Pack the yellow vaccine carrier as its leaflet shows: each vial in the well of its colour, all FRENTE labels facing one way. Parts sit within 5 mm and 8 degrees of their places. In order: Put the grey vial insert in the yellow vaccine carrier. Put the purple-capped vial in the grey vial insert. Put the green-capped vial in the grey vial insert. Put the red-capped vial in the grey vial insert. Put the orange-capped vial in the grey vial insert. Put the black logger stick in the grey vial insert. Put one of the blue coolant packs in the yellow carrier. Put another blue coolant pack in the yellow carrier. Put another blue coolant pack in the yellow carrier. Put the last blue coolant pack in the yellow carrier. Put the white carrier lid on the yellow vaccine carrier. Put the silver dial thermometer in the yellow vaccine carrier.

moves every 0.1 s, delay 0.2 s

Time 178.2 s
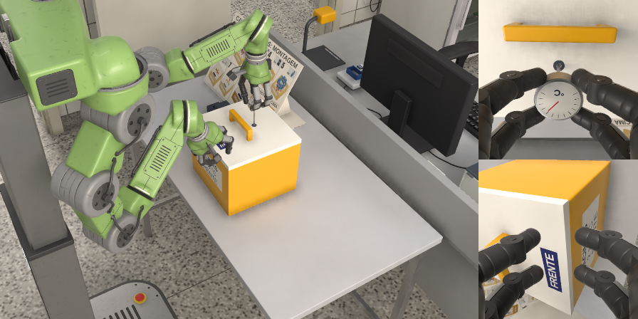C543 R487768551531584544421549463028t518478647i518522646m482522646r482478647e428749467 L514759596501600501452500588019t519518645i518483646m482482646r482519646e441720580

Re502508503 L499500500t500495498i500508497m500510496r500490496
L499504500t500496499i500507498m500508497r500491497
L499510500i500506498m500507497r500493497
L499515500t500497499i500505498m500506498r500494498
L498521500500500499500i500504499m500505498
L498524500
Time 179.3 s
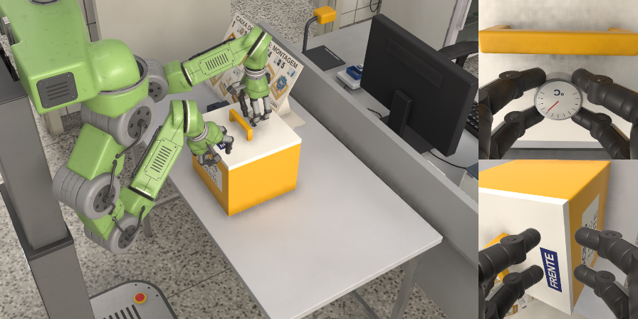C543 R487768551531584544421549463028t518478647i518522646m482522646r482478647e429751468 L514772596502600501452500587020t519518646i518482646m482481646r482519646e440730579

L499506500
Li500503499
hold
hold
L500500500
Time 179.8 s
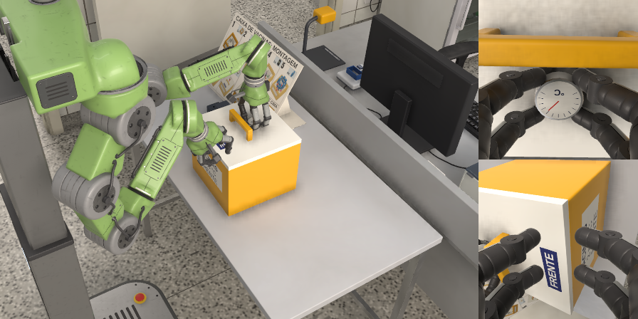C543 R487767551531584544421549463028t518478647i518522646m482522646r482478647e429751468 L514778596503600502452500587020t519518646i518482646m482481646r482520646e439733579

hold
hold
hold
L499499500
hold
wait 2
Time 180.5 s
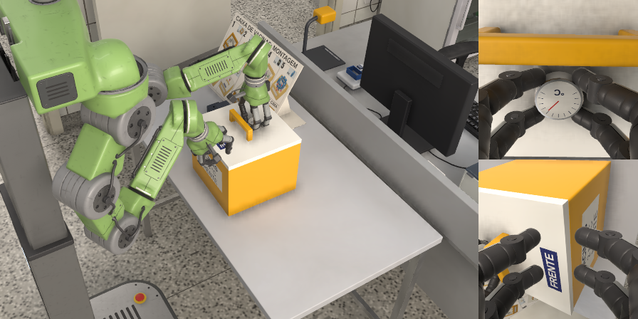C543 R487768551531584544421549463028t518478647i518522646m482522646r482478647e429751468 L514778596502600502452500587021t519518646i518482646m482481646r482520646e439732579

Lm500504498
L498500500t500499499i500501499m500502499r500498499
L497501500t500501500i500499500m500499500r500501500
hold
L498501499t500502500i500498500m500498500r500502500
Lt500503500i500497500m500498500r500502500
Lt500505500i500496500m500497500r500504500
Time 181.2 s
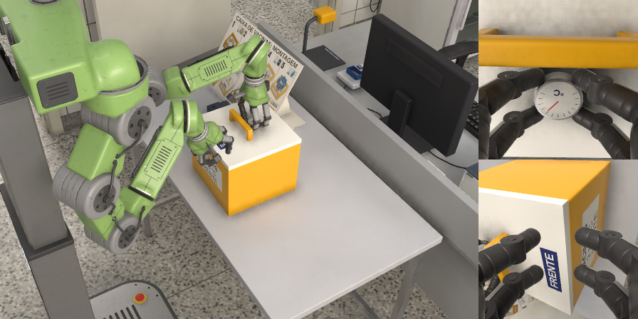C543 R487768551531584544421549463028t518478647i518522646m482522646r482478647e429751468 L514778596503600502452500587022t519519646i518481646m482480646r482521646e439733579

Lt500505501i500495501m500497500
Lt500505501r500502500
Li500496501m500499500r500499500
Li500496501r500499500
L499496500
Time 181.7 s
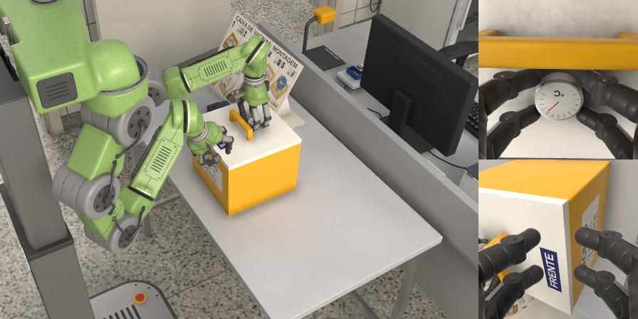C543 R487768551531584544421549463028t518478647i518522646m482522646r482478647e429751468 L514778596503600502452500587029t519523646i518478645m482476646r482525646e439733579

L499488500
L497477501501500496500
L494468502503500490500i500501500r500501500
L491468504505500482500t499500500i500501500m500499500
L487474507508500474500
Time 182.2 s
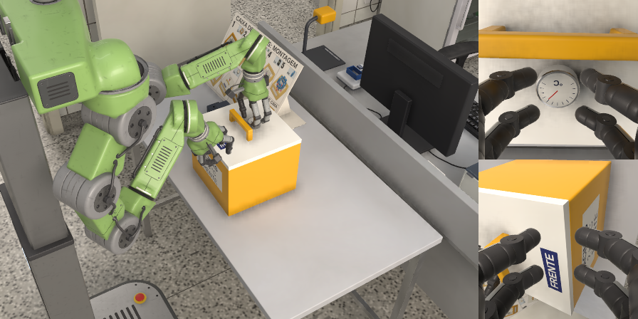C543 R488768551531584544421549463028t518478647i518522646m482522646r482478647e429751468 L514772597506600502452501587035t519525646i518474646m482476646r482524646e438731579

L482479511509500471500
L478478515509499473500
L479478516508499479500
L483482514506500486500
L490488509503500493500
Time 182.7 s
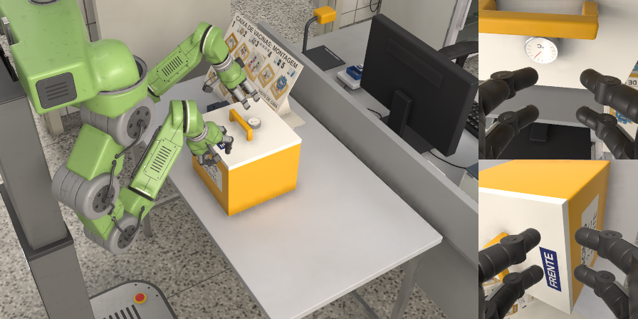C543 R487767551531584544421549463028t518478647i518522646m482522646r482478647e429751468 L507758602548587515454510588034t518525646i518475646m482475646r482525646e417744576

L495495504
hold
hold
hold
hold
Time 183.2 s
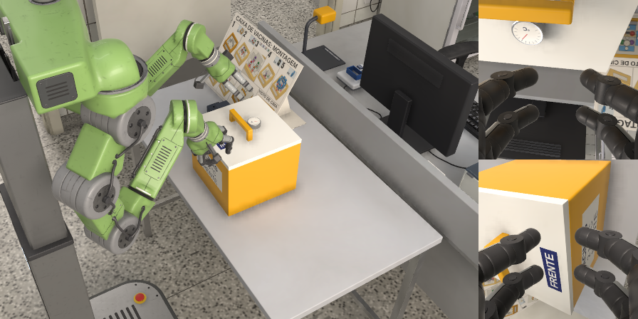C543 R487768551531584544421549463028t518478647i518522646m482522646r482478647e429751468 L504754606555581518455511588034t518525646i518475646m482475646r482525646e409748575

hold
hold
hold
hold
hold
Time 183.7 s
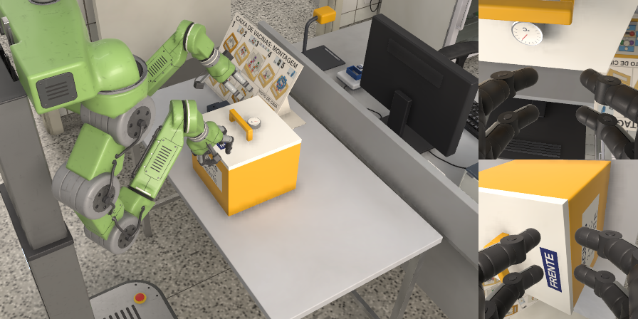C543 R487768551531584544421549463028t518478647i518522646m482522646r482478647e429751468 L504754606555581518455511588034t518525646i518475646m482475646r482525646e409748575

hold
hold
hold
hold
hold
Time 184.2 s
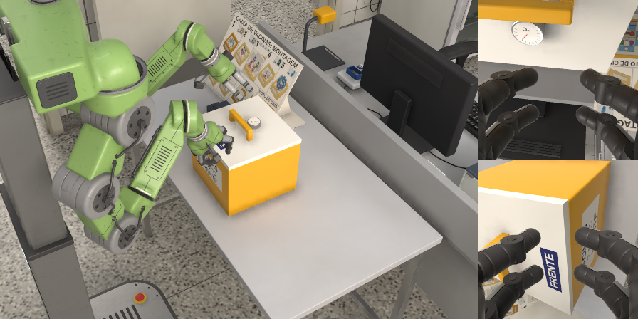C543 R487768551531584544421549463028t518478647i518522646m482522646r482478647e429751468 L504754606555581518455511588034t518525646i518475646m482475646r482525646e409748575

done
